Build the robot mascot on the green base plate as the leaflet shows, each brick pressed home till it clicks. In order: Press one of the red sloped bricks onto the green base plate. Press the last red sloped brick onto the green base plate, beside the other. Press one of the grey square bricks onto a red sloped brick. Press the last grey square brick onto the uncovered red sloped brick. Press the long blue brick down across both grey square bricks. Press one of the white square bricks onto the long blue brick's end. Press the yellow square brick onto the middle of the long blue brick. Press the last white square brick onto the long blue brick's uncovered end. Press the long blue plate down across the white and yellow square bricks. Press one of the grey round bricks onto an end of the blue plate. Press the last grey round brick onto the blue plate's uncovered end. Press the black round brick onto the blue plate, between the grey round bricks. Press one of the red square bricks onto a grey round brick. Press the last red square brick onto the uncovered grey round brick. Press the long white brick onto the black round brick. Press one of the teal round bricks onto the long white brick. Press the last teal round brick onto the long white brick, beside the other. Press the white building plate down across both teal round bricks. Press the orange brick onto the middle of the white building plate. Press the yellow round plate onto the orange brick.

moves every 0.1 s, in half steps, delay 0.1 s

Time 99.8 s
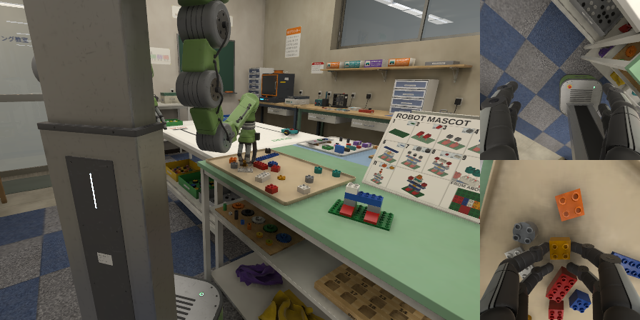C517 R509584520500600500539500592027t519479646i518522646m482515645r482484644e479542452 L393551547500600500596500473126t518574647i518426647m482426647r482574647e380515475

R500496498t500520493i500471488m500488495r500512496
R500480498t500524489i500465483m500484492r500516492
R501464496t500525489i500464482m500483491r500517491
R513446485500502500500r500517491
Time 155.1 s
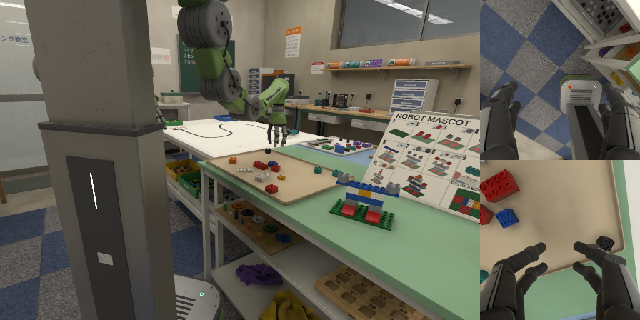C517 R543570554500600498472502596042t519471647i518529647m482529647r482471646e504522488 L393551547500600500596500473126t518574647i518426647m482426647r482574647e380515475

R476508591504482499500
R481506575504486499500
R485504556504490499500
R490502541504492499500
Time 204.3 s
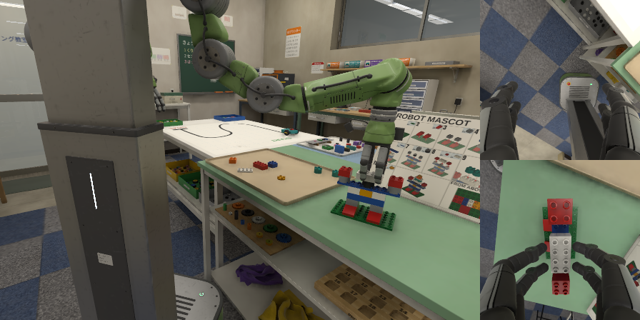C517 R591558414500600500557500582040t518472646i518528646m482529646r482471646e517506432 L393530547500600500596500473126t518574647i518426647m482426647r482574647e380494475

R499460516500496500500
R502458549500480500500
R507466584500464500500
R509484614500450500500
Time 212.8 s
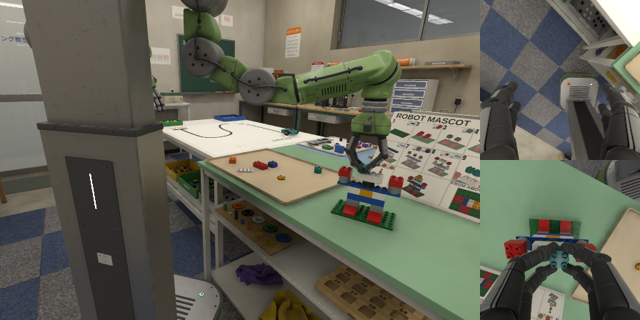C517 R587554418501600500414501551004t519490645i518509645m482510645r482488646e512502434 L392530547500600500596500473126t518574647i518426647m482426647r482574647e381494476

R498496498t499481502i500520502m500519502r500483502
R500492498t500488500r500487501
R498494500t500496500i500505500m500505500r500495500
Rm500501500
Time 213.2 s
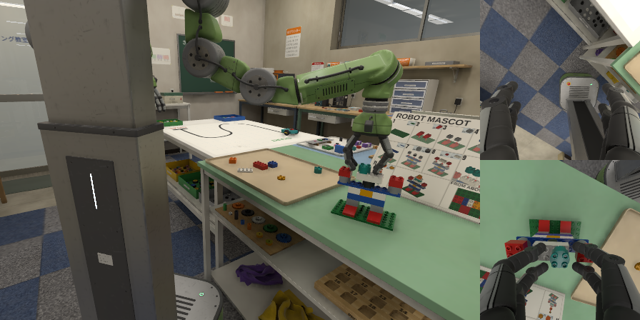C517 R587553418500600500414500551042t518470647i518529647m482529647r482471647e512502434 L393530547500600500596500473126t518574647i518426647m482426647r482574647e381494476

Rt500501500
R498494500
R499478504
R499460513500502500500
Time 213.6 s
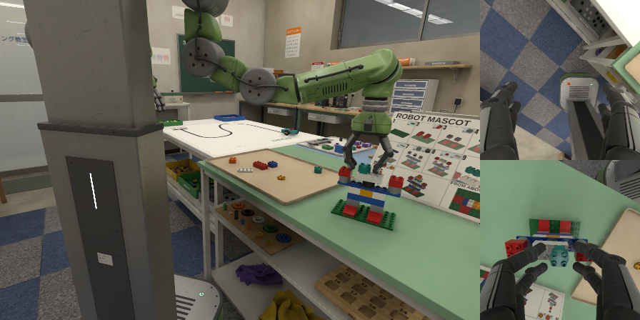C517 R587552418500600500414500551042t518471646i518529647m482529647r482471647e512501434 L393530547500600500596500473126t518574647i518426647m482426647r482574647e381494476

R497458544500508500500
R496468578500516500500
R498484609500522500500
R499498625500526500500
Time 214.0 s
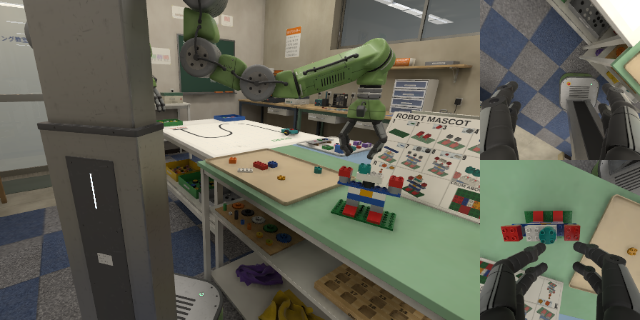C517 R586545430501600500419501558042t518471646i518529647m482529647r482471647e511499437 L393530547500600500596500473126t518574647i518426647m482426647r482574647e381494476

R498514629500526502500
R498524629502526502500
R499536623502526500500
R498548619502528500500
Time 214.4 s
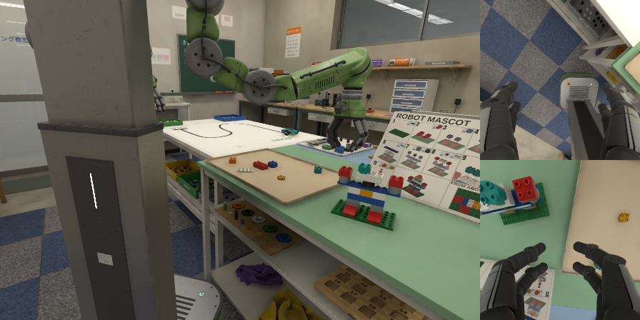C517 R586549457500600499431501573042t518471646i518529647m482529647r482471647e512502446 L393530547500600500596500473126t518574647i518426647m482426647r482574647e381494476

R498556617502528498500
R497558615502526498500
R498556609502524498500
R498552600504524499500
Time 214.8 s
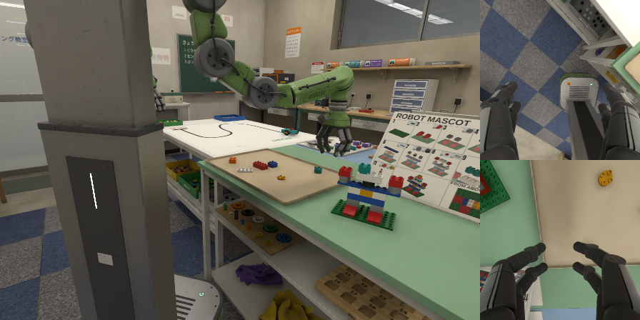C517 R586561482500600498447501585042t518471646i518529647m482529647r482471647e514507455 L393530547500600500596500473126t518574647i518426647m482426647r482574647e381494476

R497544586504520499500
R498534570504516497500
R498526551502512498500
R499518535502508498500
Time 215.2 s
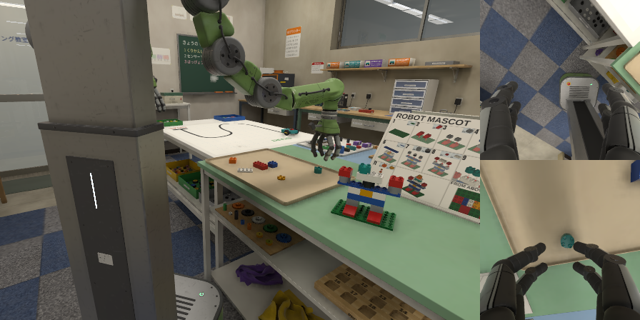C517 R586570499500600499459501591042t518471646i518529647m482529647r482471647e517507463 L393530547500600500596500473126t518574647i518426647m482426647r482574647e380494475

R500508518
hold
hold
hold
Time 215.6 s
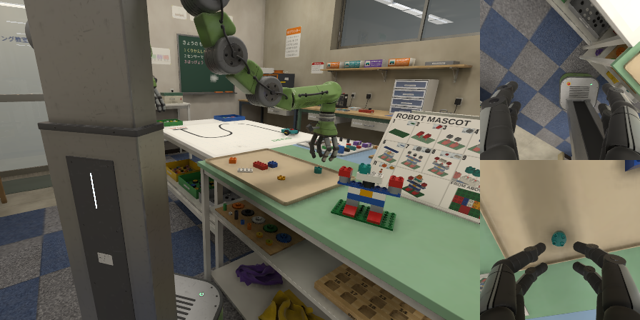C517 R586572503500600499461501592042t518471646i518529647m482529647r482471647e518506466 L393530547500600500596500473126t518574647i518426647m482426647r482574647e380494475

hold
R502520498
R501542496502502500500
R501550496
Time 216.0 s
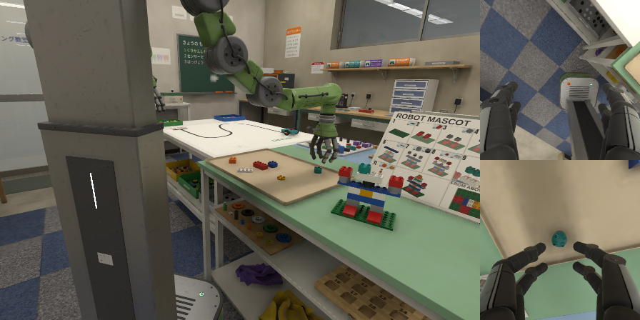C517 R586575503500600500461500592042t518471646i518529647m482529647r482471647e518506466 L393530547500600500596500473126t518574647i518426647m482426647r482574647e380494475

R500542498t500502500i500497500m500497500r500503500
R498530498t500508500i500495500m500495500r500508500
R498518498t500510500i500495500m500495500r500506500
R498508498t500505500i500495500m500495500r500505500
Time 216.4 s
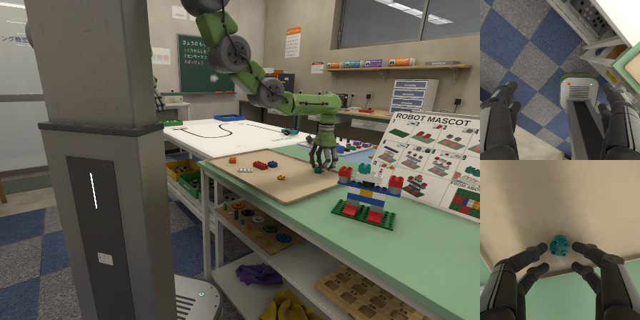C517 R586583503500600500462500592034t518476647i518526647m482526647r482475647e519507466 L393530547500600500596500473126t518574647i518426647m482426647r482574647e380494475

Rt500503500i500495500m500495500r500505500
R498500498t500501500i500499500m500499500r500501500
Rt500509497i500488496m500489496r500511496
Rt500517494i500478492m500480492r500520492
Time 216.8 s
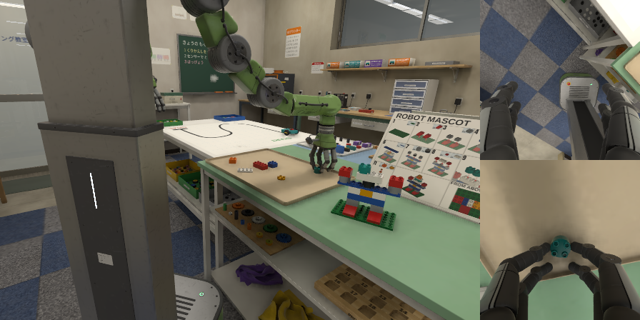C517 R586584502500600500462500592028t518479647i518523647m482520646r482481646e520507466 L393530547500600500596500473126t518574647i518426647m482426647r482574647e380494475

Rt500518493i500475490m500479491r500521491
R498496498t500518492i500474489m500485493r500515493
R498480498t500523489i500467484m500485492r500515492
R497460496500502500500i500466484m500484492r500515492
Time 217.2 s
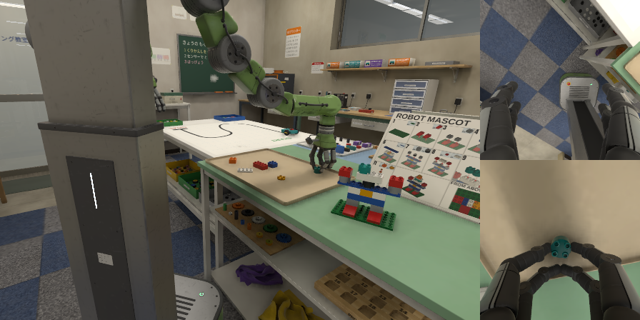C517 R586584502500600500462500592026t518481646i518523646m482506641r482495641e519507466 L393530547500600500596500473126t518574647i518426647m482426647r482574647e380494475

R501438484500506500500t500525489i500463482m500482491r500518491
R501426465500512500500
R504422432500520500500
R505426405500528502500
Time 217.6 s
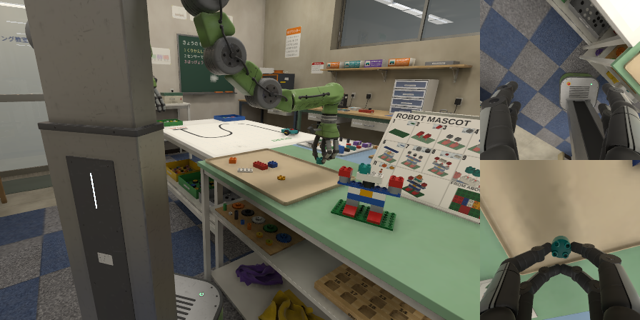C517 R587569495501600501470499595025t518482646i518523646m482506641r482495641e517508462 L393530547500600500596500473126t518574647i518426647m482426647r482574647e380494475

R507432386498530502500
R510440380498530502500
R511446377498530502500
R513450377498532502500
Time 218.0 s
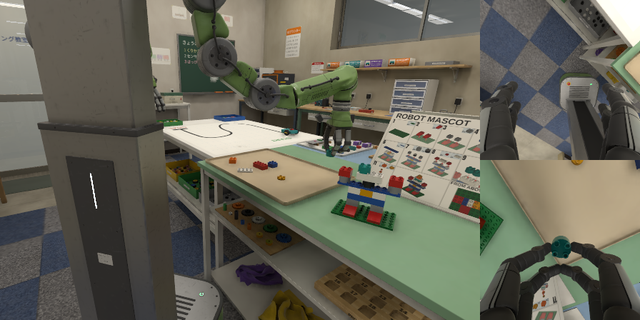C517 R589558474501600501488499599025t518482646i518523646m482506641r482495641e515508454 L393530547500600500596500473126t518574647i518426647m482426647r482574647e380494475

R517452376498532500500
R519454374498530500500
R518458372498530502500
R516464372498530502500
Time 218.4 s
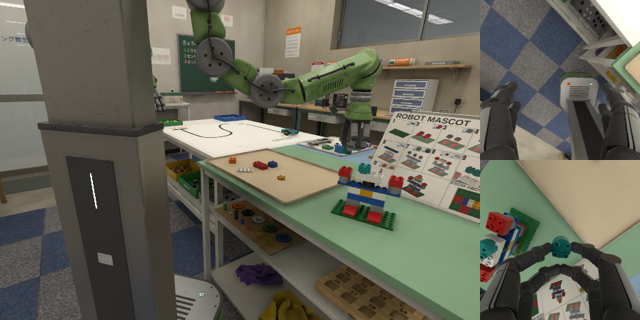C517 R593548448500600501511499599025t518482646i518523646m482506641r482495641e517505445 L393530547500600500596500473126t518574647i518426647m482426647r482574647e381494476

R513476377498530500500
R511486385498526500500
R508494400498522500500
R506500419498518498500
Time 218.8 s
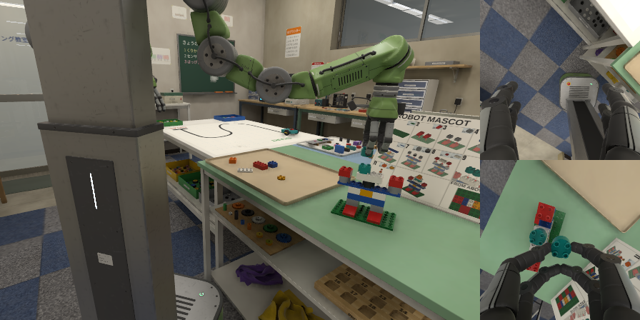C517 R596544423500600501530499595025t518482646i518523646m482506641r482495641e522501435 L393530547500600500596500473126t518574647i518426647m482426647r482574647e381494476

R504502440500514498500
R503502456500508500500
R499500476
hold
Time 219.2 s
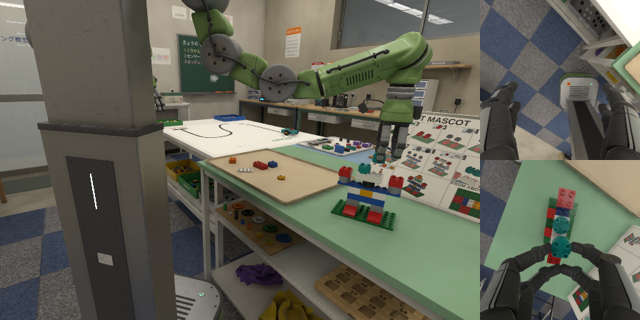C517 R598545412499600501539499592025t518482646i518523646m482506641r482495641e525499429 L393530547500600500596500473126t518574647i518426647m482426647r482574647e381494476

R498498500498500498500
hold
R498498500
R498502498
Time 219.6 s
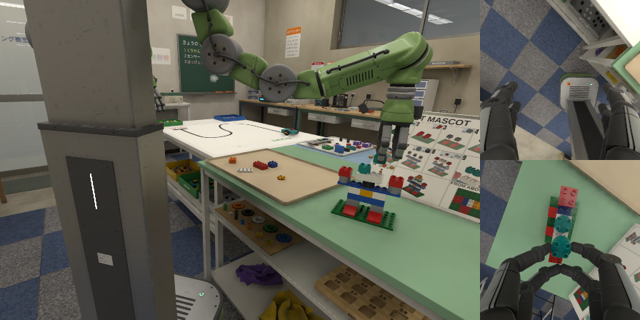C517 R598545411500600500539500592025t518482646i518523646m482506641r482495641e525499429 L393530547500600500596500473126t518574647i518426647m482426647r482574647e381494476

R499516496500502500500
R499532494500504500500
R495536497
R494528499
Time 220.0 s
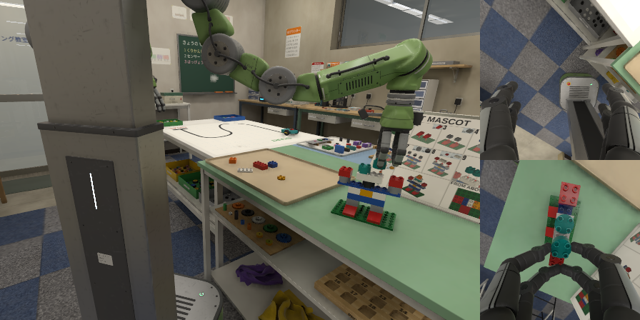C517 R598549411500600500540500592025t518482646i518523646m482506641r482495641e525501429 L393530547500600500596500473126t518574647i518426647m482426647r482574647e381494476

R496516501
R498506502
R498500502
R495500503
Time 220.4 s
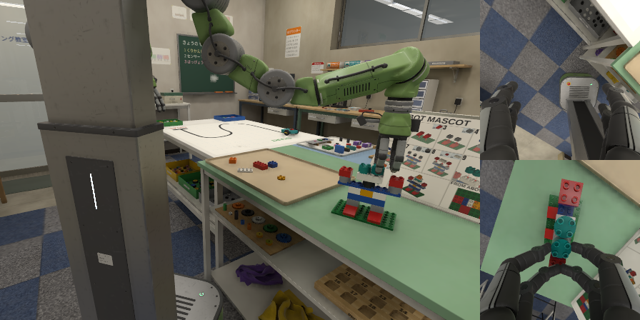C517 R597553411500600500540500592025t518482646i518523646m482506641r482495641e524503429 L393530547500600500596500473126t518574647i518426647m482426647r482574647e381494476

R494500501
R493500497
R495500495
R499500494
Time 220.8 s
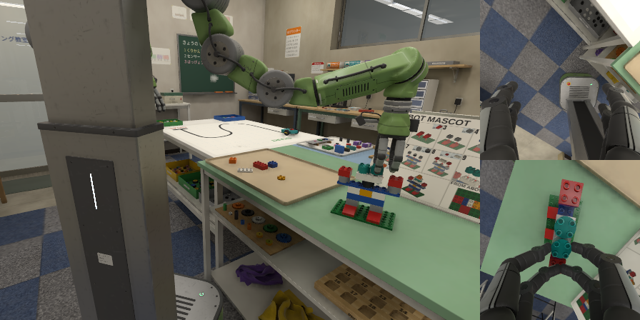C517 R597553411500600500540500592025t518482646i518523646m482506641r482495641e523503429 L393530547500600500596500473126t518574647i518426647m482426647r482574647e381494476

R501500496
R504500497
R502500502
R499502504
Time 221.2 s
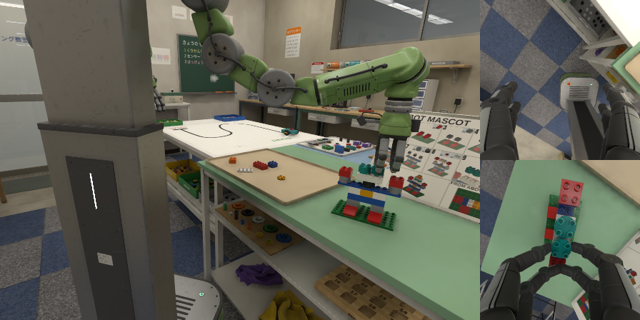C517 R598553411500600500540500592025t518482646i518523646m482506641r482495641e524502429 L393530547500600500596500473126t518574647i518426647m482426647r482574647e381494476

R496506503
R494510501
R494514501
R494520501500500502500
